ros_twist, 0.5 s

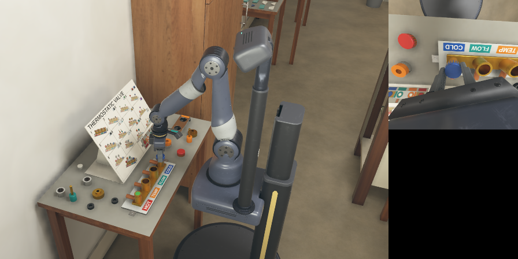R 348 34 72, 0 0 -100, -33 94 0, 37. Base. Camera -205 1280 1218, 25 -77 -59, -95 -32 3

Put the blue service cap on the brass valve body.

twist: {linear: {x: 0.002, y: -0.001, z: 0.000}, angular: {x: 0.00, y: 0.00, z: 1.33}}
gripper: {position: 0.052}
cmd_vel: {linear: {x: 0.000, y: 0.000}, angular: {z: 0.000}}
